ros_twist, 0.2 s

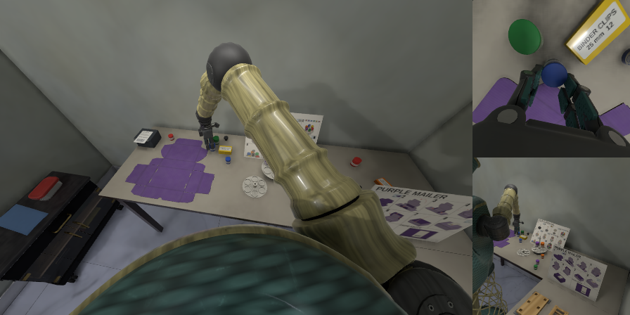R 882 16 53, 0 0 -100, -99 -13 0, 41. Base. Camera 127 -15 780, 64 -13 -76, -19 -98 0

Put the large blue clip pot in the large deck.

twist: {linear: {x: -0.004, y: 0.000, z: 0.076}, angular: {x: 0.00, y: 0.00, z: 0.00}}
gripper: {position: 0.037}
cmd_vel: {linear: {x: 0.000, y: 0.000}, angular: {z: 0.00}}
